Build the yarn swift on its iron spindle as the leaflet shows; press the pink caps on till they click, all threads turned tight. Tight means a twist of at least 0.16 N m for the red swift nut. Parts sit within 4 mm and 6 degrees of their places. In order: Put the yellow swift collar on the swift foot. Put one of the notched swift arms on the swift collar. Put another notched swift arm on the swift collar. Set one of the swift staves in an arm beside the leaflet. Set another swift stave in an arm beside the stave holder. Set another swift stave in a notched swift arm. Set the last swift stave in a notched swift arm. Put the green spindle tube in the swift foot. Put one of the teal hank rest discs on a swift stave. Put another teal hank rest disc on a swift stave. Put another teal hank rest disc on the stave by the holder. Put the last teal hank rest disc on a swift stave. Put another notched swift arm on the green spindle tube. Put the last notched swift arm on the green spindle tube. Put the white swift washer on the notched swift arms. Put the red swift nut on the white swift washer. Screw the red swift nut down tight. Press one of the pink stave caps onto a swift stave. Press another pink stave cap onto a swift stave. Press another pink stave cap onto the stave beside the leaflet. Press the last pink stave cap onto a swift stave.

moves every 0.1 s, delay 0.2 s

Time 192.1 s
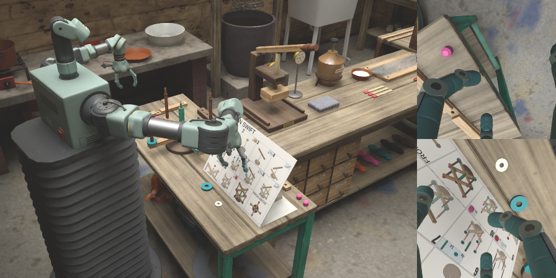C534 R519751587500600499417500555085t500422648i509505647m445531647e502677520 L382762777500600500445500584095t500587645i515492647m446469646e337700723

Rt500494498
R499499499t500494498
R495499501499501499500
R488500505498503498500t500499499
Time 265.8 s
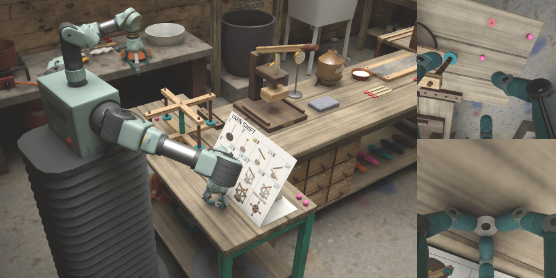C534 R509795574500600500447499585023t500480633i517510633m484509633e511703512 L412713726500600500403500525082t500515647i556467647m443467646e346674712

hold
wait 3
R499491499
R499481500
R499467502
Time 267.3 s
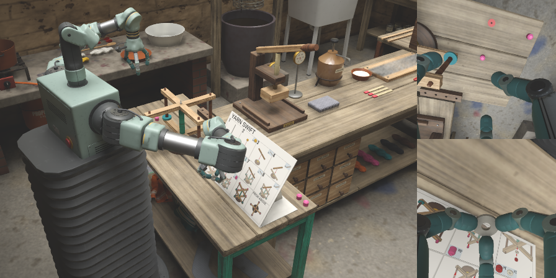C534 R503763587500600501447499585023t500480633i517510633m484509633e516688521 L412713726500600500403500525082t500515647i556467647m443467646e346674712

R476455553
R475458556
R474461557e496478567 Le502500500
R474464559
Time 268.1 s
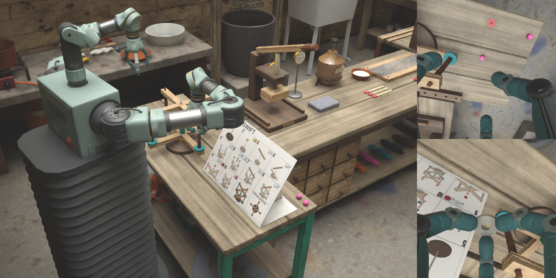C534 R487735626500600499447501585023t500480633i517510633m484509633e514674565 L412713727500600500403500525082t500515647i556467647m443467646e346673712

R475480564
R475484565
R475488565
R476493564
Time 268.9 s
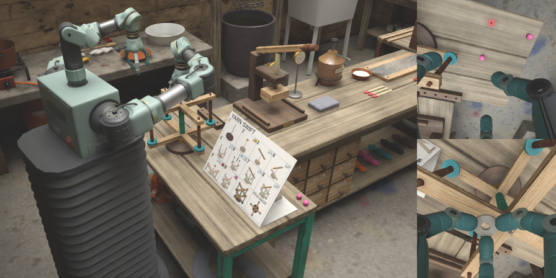C534 R470725673500600499447501585023t500480633i517510633m484509633e487668607 L412713727500600500403500525082t500515647i556467647m443467646e346673712

R497518512
R499512503
hold
R499501498
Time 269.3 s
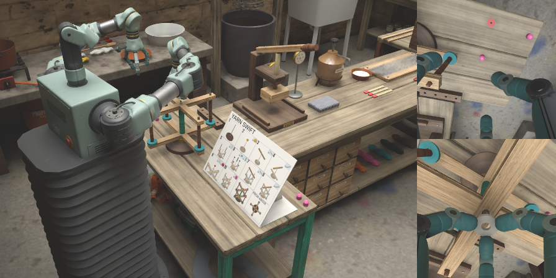C534 R467731682500600499447501585023t500480633i517510633m484509633e481672612 L412713727500600500403500525082t500515647i556467647m443467646e346673712

hold
hold
hold
R500498498t500519486i477484479m525488479
R501498497
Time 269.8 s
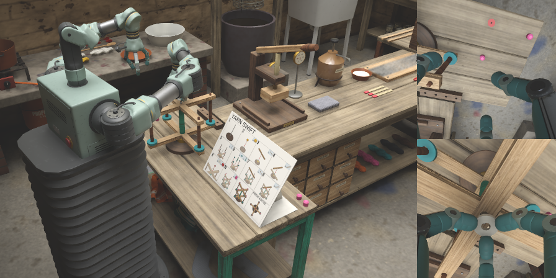C534 R467732682500600500447500585023t500480633i517510633m484509633e481672612 L412713727500600500403500525082t500515647i556467647m443467646e346673712

hold
hold
R500498497i474486476m521486480
hold
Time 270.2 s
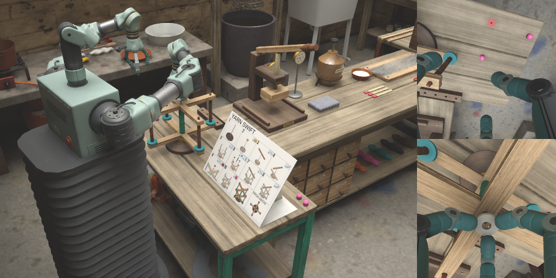C534 R467732681500600500447500585023t500480633i519508634m487511632e482672612 L412713727500600500403500525082t500515647i556467647m443467646e346673712

hold
hold
R500499499499500501500i473487475m519485481
R501499499498500503500
R502501499497500504500
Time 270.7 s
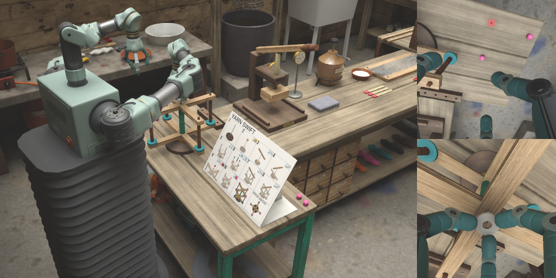C534 R467732681500600499447500585023t500480633i519508634m487511632e482672612 L412713727500600500403500525082t500515647i556467647m443467646e346673712

R502502499497500503500
R501504499498500502500
R500504498
R500505498m519484481
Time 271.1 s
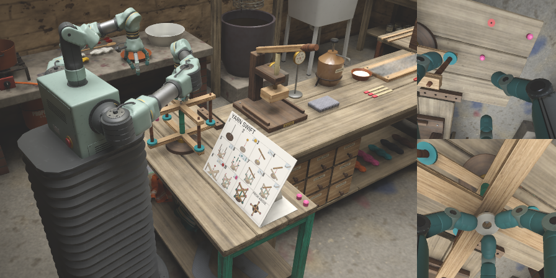C534 R468733682496600496447501585023t500480633i519508634m487511632e480673614 L412713727500600500403500525082t500515647i556467647m443467646e346673712

R500505497
R500505498
R499505497
R499505498
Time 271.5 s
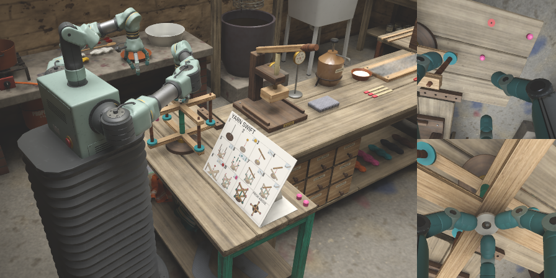C534 R468735682495600496447501585023t500479634i518508633m486510633e480674614 L412713727500600500403500525082t500515647i556467647m443467646e346673712

R499505498
R500504498
Ri476486478m523487480
Rt500520484i478485480m523489480
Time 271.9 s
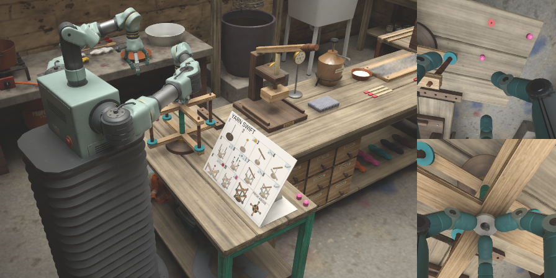C534 R468737682495600496447501585023t500479634i515510631m483507633e480675614 L412713727500600500403500525082t500515647i556467647m443467646e346673712

Rt500521483i480484483
hold
hold
Rt500523482i482483486m522487482
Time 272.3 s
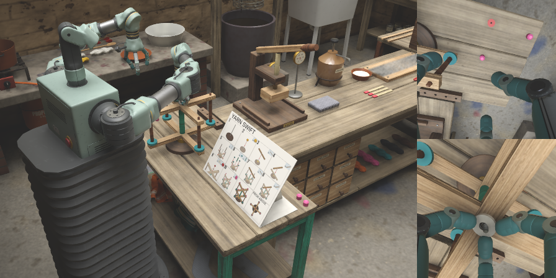C534 R468737682495600496447501585020t500479635i512510629m485507632e480676614 L412713727500600500403500525082t500515647i556467647m443467646e346673712

hold
R501500498499500496500i483483488m522487481
R501501499498500490500t500523481
R501501499497500488500
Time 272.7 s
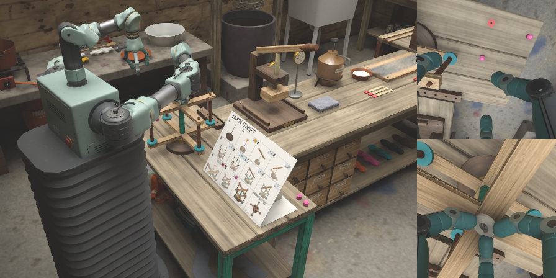C534 R467737682496600495447502585019t500479635i512510629m485508633e479675614 L412713727500600500403500525082t500515647i556467647m443467646e346673712

R501501499
R501501498t500524480i485483488m522485480
R502501497500500499500
R502502497
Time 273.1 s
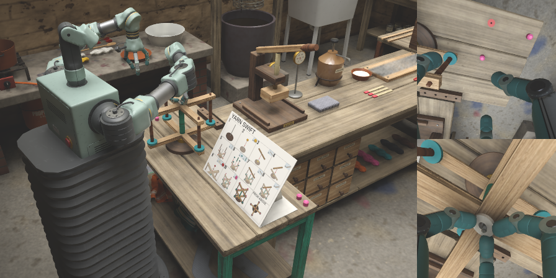C534 R467737682507599492447510584019t500478636i512509629m486508633e475674616 L412713727500600500403500525082t500515647i556467647m443467646e346673712

R502504497t500524478i486483489m521485480
hold
R502505498
Ri486483490
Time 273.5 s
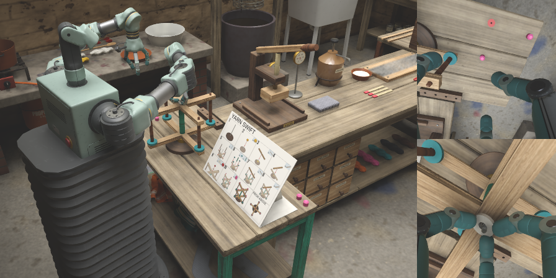C534 R467737682507599492447510584019t500478636i512509629m486508633e475674616 L412713727500600500403500525082t500515647i556467647m443467646e346673712

hold
Ri487483491m520485481
hold
hold
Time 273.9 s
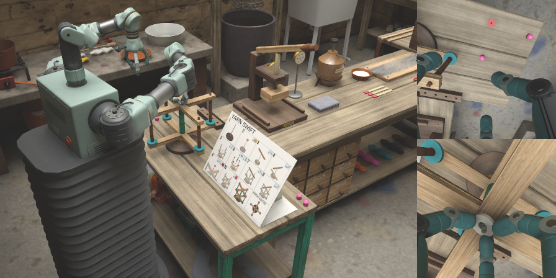C534 R467737682507599492447510584019t500478635i512509629m486508633e475674617 L412713726500600500403500525082t500515647i556467647m443467646e347673712

R502499497
R502493497t500525477i488483492
R502487497
R501483498
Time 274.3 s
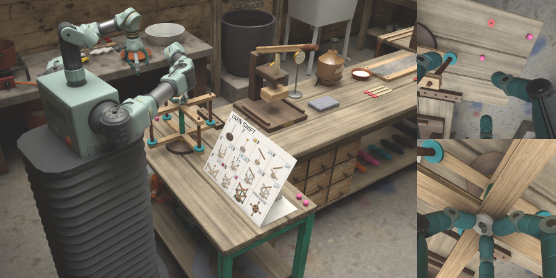C534 R468737682507599492447511584019t500478636i512509630m486508633e475673617 L412713727500600500403500525082t500515647i556467647m443467646e347673712

R501485497
Rt500525475i489483492m518485481
Rt500523478i493486496m514487487
Rt500522480i495489497m510488489
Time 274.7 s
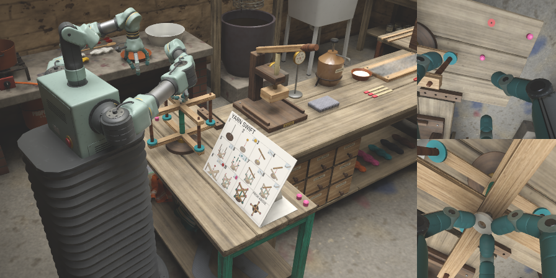C534 R468733682507599492447510584019t500477636i513507630m488508632e475671616 L412713726500600500403500525082t500515647i556467647m443467646e346673712

hold
Rm510487490
Rt500523479i495490497
hold
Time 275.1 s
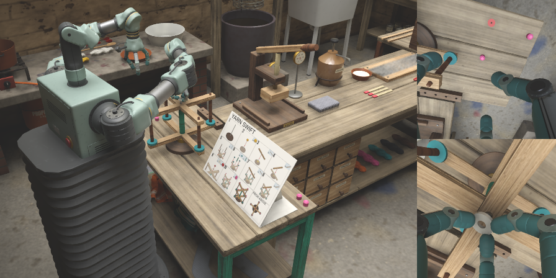C534 R468733682507599492447510584019t500477636i513507631m488508632e475671616 L412713727500600500403500525082t500515647i556467647m443467646e346673712

R499499499
R498500500
R497501500501500500500
R497502500m509486489
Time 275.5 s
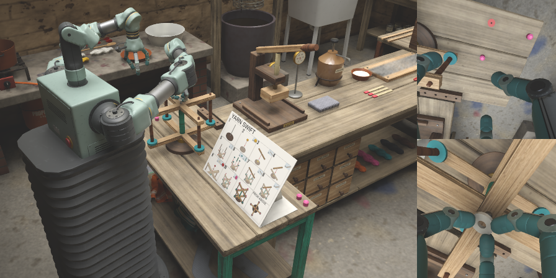C534 R468733682507599492447510584019t500477636i513507631m488508633e475671616 L412713727500600500403500525082t500515647i556467647m443467646e346673712

R498503499
R499504498
R500505497
R500505497m508485490
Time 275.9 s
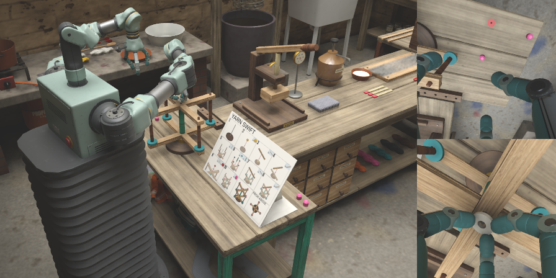C534 R467734683507600493447510584019t500477636i513507631m487508633e475672617 L412713727500600500403500525082t500515647i556467647m443467646e346673712

R500505498
R500505498
R500505498
R500498499t500521481i488488492m514499491
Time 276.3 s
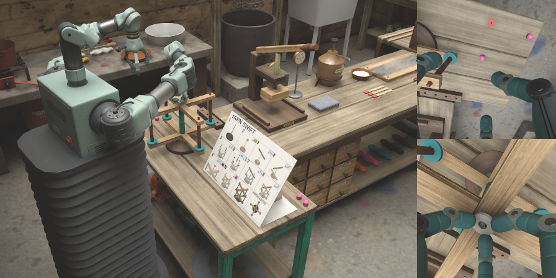C534 R467736682507599493448510585016t500479634i515507633m490499628e475673617 L412713727500600500403500525082t500515647i556467647m443467646e346673712

Ri484486488m512502494
Rt500513493i477495482m512501493
Ri477497482
hold
